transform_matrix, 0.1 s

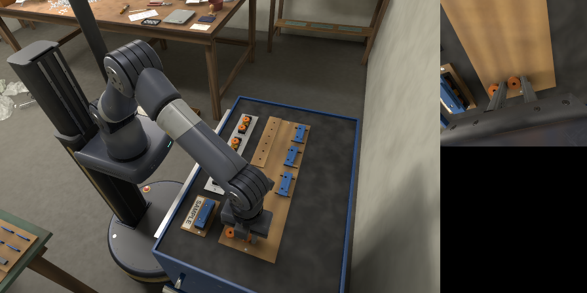R 591 -198 16, 0 0 -100, 100 1 0, 32. Base. Camera 679 -470 678, -30 60 -74, 92 38 -7
matrix: -0.005 1.000 -0.001 0.591 1.000 0.005 -0.003 -0.198 -0.003 -0.001 -1.000 0.016; gripper: 0.032
base: 0.000 0.000 0.000

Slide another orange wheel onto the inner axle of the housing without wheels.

matrix: -0.005 1.000 0.001 0.591 1.000 0.005 -0.002 -0.198 -0.003 0.001 -1.000 0.014
